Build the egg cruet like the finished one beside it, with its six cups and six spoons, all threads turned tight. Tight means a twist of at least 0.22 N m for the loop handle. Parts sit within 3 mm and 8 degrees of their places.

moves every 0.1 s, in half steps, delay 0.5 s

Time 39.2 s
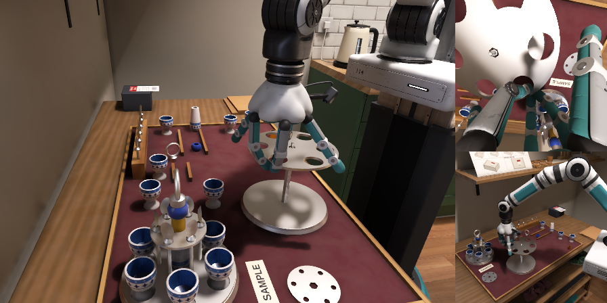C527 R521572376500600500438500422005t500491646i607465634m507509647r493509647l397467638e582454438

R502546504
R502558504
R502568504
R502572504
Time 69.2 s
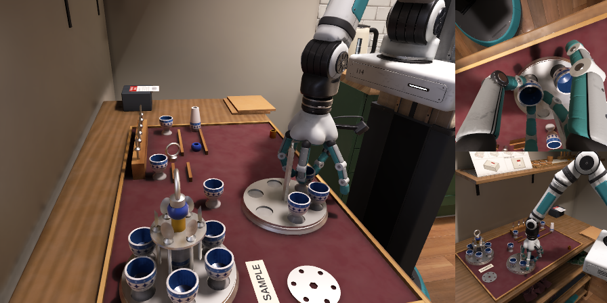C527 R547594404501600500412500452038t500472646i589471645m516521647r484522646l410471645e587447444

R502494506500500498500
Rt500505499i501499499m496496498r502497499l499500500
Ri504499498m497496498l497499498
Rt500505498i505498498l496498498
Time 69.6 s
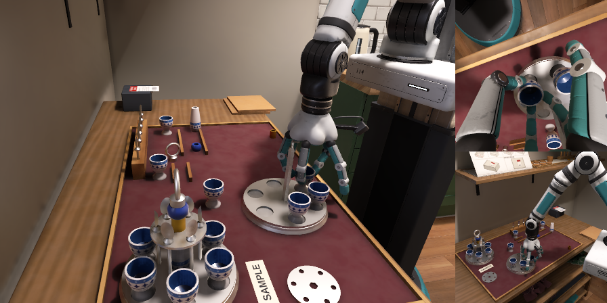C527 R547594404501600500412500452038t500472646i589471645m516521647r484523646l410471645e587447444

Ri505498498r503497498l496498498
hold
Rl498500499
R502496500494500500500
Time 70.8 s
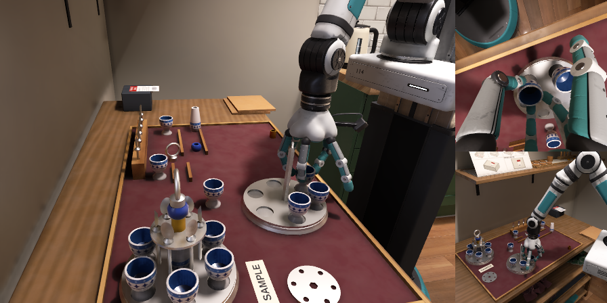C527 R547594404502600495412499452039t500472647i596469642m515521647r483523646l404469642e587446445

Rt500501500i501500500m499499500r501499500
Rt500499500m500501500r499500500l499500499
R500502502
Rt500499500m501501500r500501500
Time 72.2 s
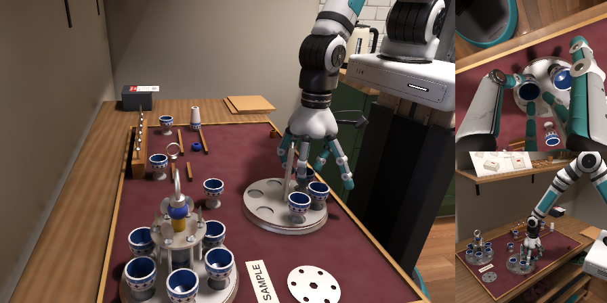C527 R547588404502600495412499453050t500466647i599468640m519526647r480527647l401468639e592441449

R394488483502510500500
R384510493504512500500
R382526499504512502500
R386538501502510502500
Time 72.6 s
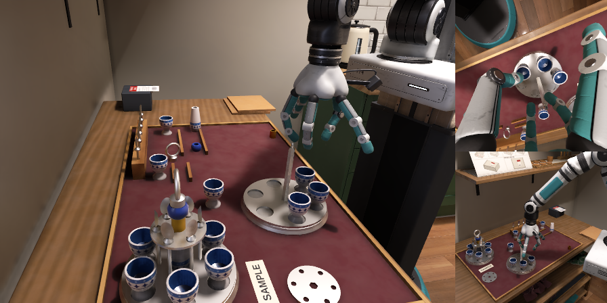C527 R545567399501600496410499456053t500465647i610464632m520528647r479528647l389464631e599436454

R394556503500506502500
R408572504500504502500
R434582502
R462584503
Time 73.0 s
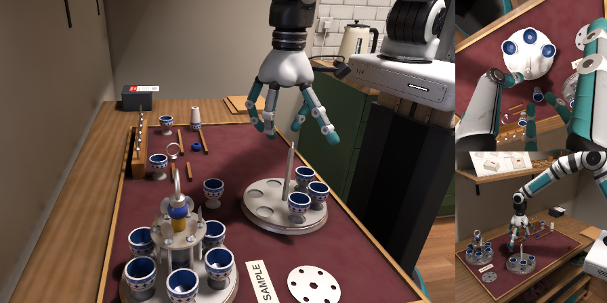C527 R521564394501600499407501464053t500465647i613463629m520528647r479528647l387463629e584447448

R486568504
R498544502
R502520502
hold
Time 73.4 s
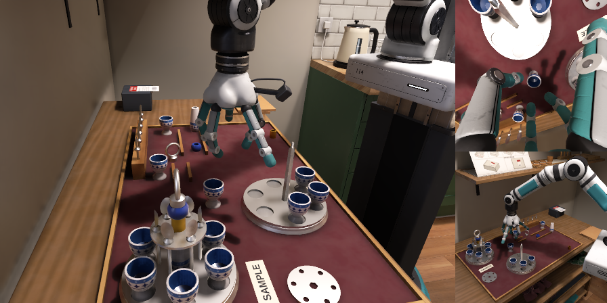C527 R498577394501600500405501469053t500465647i613463629m520528647r479528647l387463629e568463442

R502498502
hold
R500500502
R500510502
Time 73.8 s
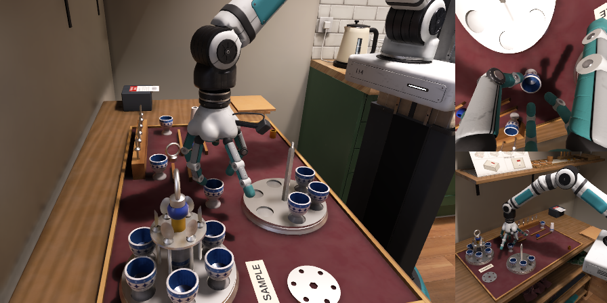C527 R495591394500600500405500469053t500465647i612463629m520528647r479528647l387463629e565469440

R502520502
R502526502
R502524502t500503500m498497500r501499500
R502514504t500506500m496495500r503496500
R502506504t500506500m496495500
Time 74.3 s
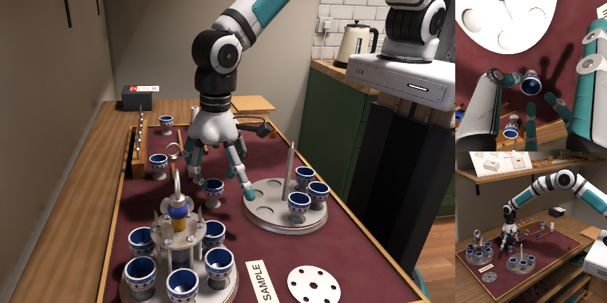C527 R495591394500600500405500469053t500465647i612463629m520528647r479528647l387463629e564470440

Rt500506499m496494499r503496500
R500498502t500506500m496494499r503496500
Rt500503500m498497500r503496500
Rt500500499m500499500r503496500
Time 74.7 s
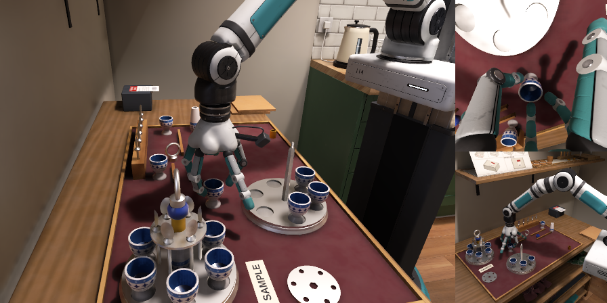C527 R495597393500600500405500469051t500467647i612463629m519526647r480528647l387463629e563473439

Rt500504498m498496498r502498499l501500501
Rt500508497i498501502m496494497r503496498l504501504
R502496502t500508497i495502505m496495497r502498498l506502505
R504482500t500506498i494502505r502497498l506502505
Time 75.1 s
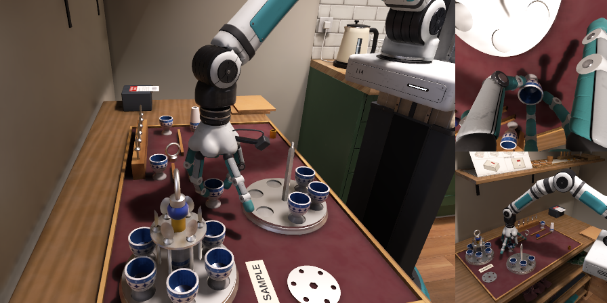C527 R495597394500600500405500469039t500473647i612463629m515522647r483523647l387463629e563473439

R512464496i494502505l505502504
R539450479i495502504l506502505
R565444462i494502504l506502505
R585448454
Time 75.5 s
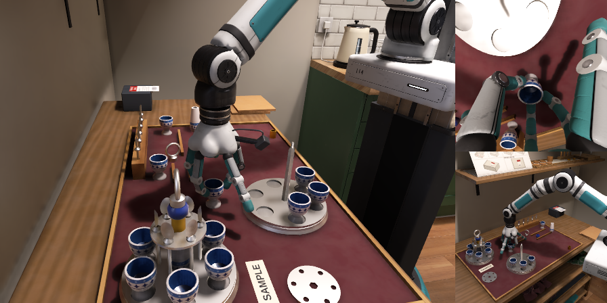C527 R495597394500600500405500469038t500473647i612464630m515521647r484522647l389464631e563473439

R591458456t500507497i495502503r503497498l501500500
R581474472i494502503l499500499
R562490491i494502504m497494497r503496498l499500499
R538514503t500508497i495502503l504501502
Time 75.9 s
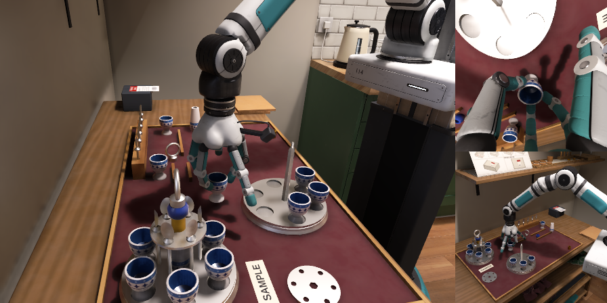C527 R501590390500600500405500469038t500473647i605466636m515521647r483522647l396466637e569465439

R518532506i495502503l505502503
R506534506500500498500i495501502r504496498l506502504
R500524504i496501502m496493497l506502504
R500516502
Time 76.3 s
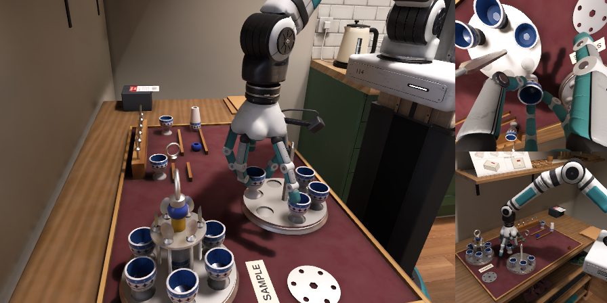C527 R519582382499600500405499469038t500474647i597469641m515521647r483523646l399467639e579457437

R500512502
hold
hold
R502498504
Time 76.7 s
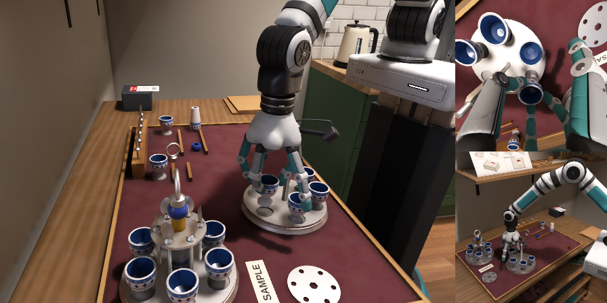C527 R523589383500600500405500469038t500474647i591470644m515521647r484523646l404469642e578459436

hold
hold
R500502502
R502506500
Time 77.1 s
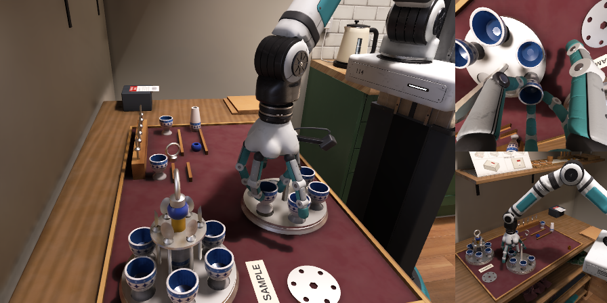C527 R522591382500600500405500469038t500474647i590471645m515521647r484523646l408470644e577460435

R502512502
R502514502
R500510502
hold
